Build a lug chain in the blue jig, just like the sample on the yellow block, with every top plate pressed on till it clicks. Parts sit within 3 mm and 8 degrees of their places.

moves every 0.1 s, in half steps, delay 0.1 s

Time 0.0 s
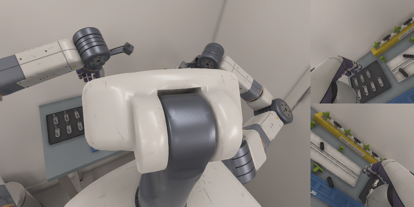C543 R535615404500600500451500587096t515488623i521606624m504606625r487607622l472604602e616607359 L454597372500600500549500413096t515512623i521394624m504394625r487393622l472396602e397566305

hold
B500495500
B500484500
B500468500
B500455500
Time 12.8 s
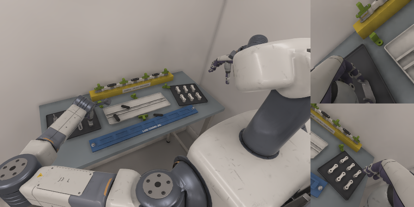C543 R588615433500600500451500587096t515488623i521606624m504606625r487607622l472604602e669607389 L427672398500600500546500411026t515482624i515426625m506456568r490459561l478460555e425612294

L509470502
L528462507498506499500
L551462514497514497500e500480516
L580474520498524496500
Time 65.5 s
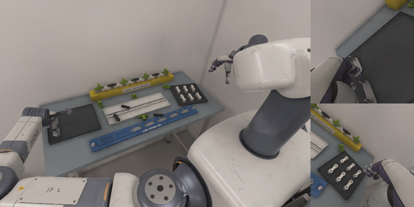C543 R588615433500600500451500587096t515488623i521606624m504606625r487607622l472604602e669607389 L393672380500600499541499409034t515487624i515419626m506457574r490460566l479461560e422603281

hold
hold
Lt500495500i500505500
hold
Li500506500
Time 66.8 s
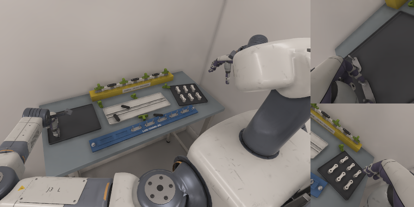C543 R588615433500600500451500587096t515488623i521606624m504606625r487607622l472604602e669607389 L393672380500600499541499409026t515482624i515427625m506457571r490460563l479461557e422603281

hold
Lm500500497r500499498l500499498
hold
L503492500
L508480499
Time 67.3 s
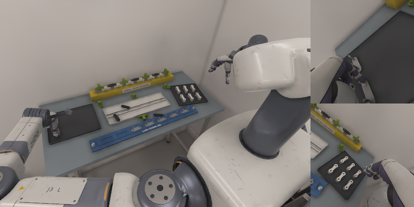C543 R588615433500600500451500587096t515488623i521606624m504606625r487607622l472604602e669607389 L393672380500600499541499409026t515482624i514427626m507456567r490459560l479460554e422603281

L521472500500504500500
L538474501500512497500
L557480503498524496500
L573488503498536493500
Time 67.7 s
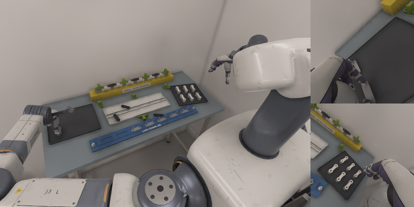C543 R588615433500600500451500587096t515488623i521606624m504606625r487607622l472604602e669607389 L399667380501600499536499407026t515482624i514427626m507456567r490459560l479460554e422601278

L587494505496546492500
L598498504496556489500
L604498504495564488500e500502518
L605496505495568488500
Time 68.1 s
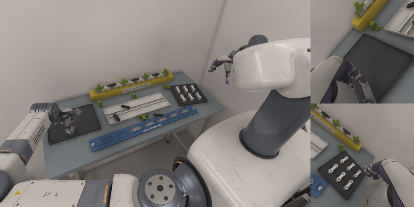C543 R588615433500600500451500587096t515488623i521606624m504606625r487607622l472604602e669607389 L417666381506600495502495400026t515482624i514427626m507456567r490459560l479460554e422602279

L605496505495568488500
L604498506494568485500
L607498506494570485500
L607498506494570485500
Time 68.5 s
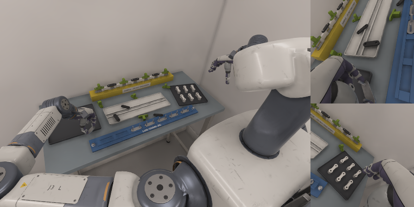C543 R588615433500600500451500587096t515488623i521606624m504606625r487607622l472604602e669607389 L439665381511599487455494411026t515482624i514427626m507456567r490459560l479460554e423605288

L605498505495564488500e512508567
L600498505495556488500
L588500503495548491500
L578506503496538492500
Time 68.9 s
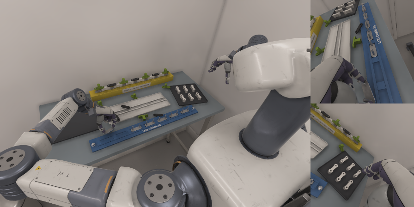C543 R588615433500600500451500587096t515488623i521606624m504606625r487607622l472604602e669607389 L460665382512597479421496439026t515482624i514427626m507456567r490459560l479460554e426607301

L556512502498526496500
L536520501
L518518500498504499500
L508510499
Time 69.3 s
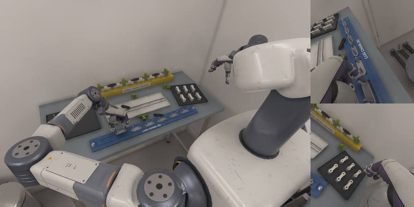C543 R588615433500600500451500587096t515488623i521606624m504606625r487607622l472604602e669607389 L470668382510597476412497452026t515482624i514427626m507456567r490459560l479460554e428610306

hold
hold
L497506500498500499500
L497510500497500497500
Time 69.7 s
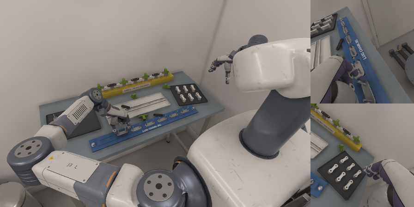C543 R588615433500600500451500587096t515488623i521606624m504606625r487607622l472604602e669607389 L471668382511596476412498452026t515482624i514427626m507456567r490459560l479460554e428611307

L499510502497500497500
L497504503
L497502503502500501500
L499500502503500503500
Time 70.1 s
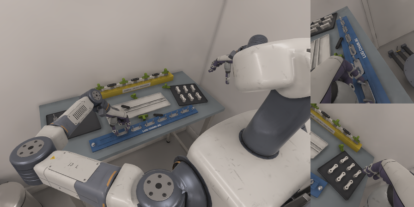C543 R588615433500600500451500587096t515488623i521606624m504606625r487607622l472604602e669607389 L470670382512596474412498452026t515482624i514427626m507456567r490459560l479460554e429611307

L501502498509500505500
L501502496515500507500
L504504493519500511500
L505502491523500514500e487488463
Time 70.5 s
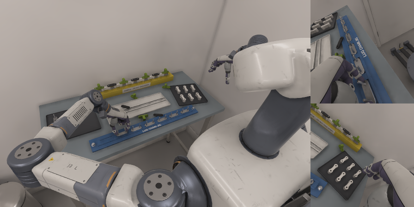C543 R588615433500600500451500587096t515488623i521606624m504606625r487607622l472604602e669607389 L470671382508598481412498452025t515482624i514427626m507456567r490459560l479460554e427611303

L505504491523500514500e488488464
L504502493518500510500e492492472
L501502496512500505500
hold
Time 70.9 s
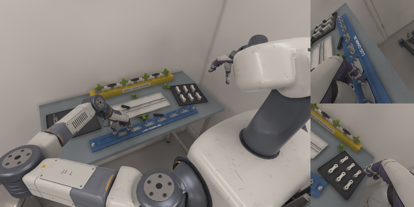C543 R588615433500600500451500587096t515488623i521606624m504606625r487607622l472604602e669607389 L471671381500600495412498452025t515482624i514427626m507456567r490459560l479460554e425609298

hold
Lt501495499i501506499
Lt500498500i500502500
Lt500501500i500499500
Lt500503500i500497500
Lt500505500i500495500
Lt500506500i500493500m500500503r500500502l500500502
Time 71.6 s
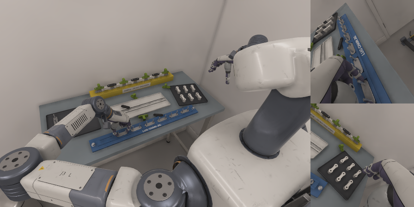C543 R588615433500600500451500587096t515488623i521606624m504606625r487607622l472604602e669607389 L471671381500600497412498452028t515484624i514424626m507456567r490459560l479460554e425609297

Lt500502500i500496500m500500505l500501504
Lm500500506
L502498501r500500502
L500484500i501501500r500500502l500500501
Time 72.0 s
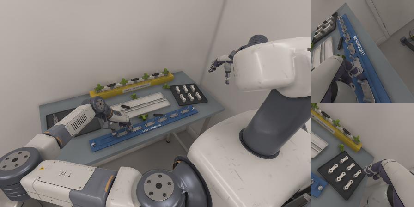C543 R588615433500600500451500587096t515488623i521606624m504606625r487607622l472604602e669607389 L471671381500600496412498452034t515487624i514419626m506457572r490459562l478460558e425609297

L497468500500498500500m500500501r500500502l500500501
L490454502500492500500r500500502
L478448505500486500500
L451454509500474500500
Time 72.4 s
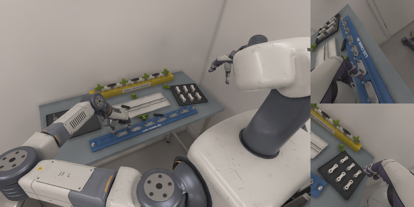C543 R588615433500600500451500587096t515488623i521606624m504606625r487607622l472604602e669607389 L470664382500600497414498449033t515487624i515420626m506457574r490459565l478461559e425606296

L424464512500464500500r500501501
L402480517502454501500e493482468
L392492520502448501500l501500501e495486472
L387498520502442501500e495486475
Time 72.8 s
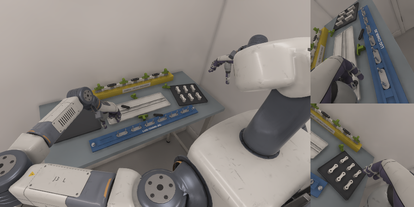C543 R588615433500600500451500587096t515488623i521606624m504606625r487607622l472604602e669607389 L453658384500600497431498428033t515487624i515420626m506457574r490460566l478461559e423603290

Re499502502 L388500521502438501500
L385500522500436503500
L388500521500436503500
L387502520502436501500
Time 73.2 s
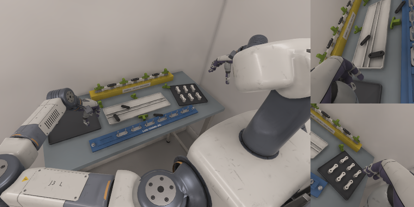C543 R588615433500600500451500587096t515488623i521606624m504606625r487607622l472604602e669607389 L430658389501600497468498405033t515487624i515420626m506457574r490460566l479461560e423601287

L387500520503436503500
L388502521500438503500
L388502521500440503500
L394504521500446503500
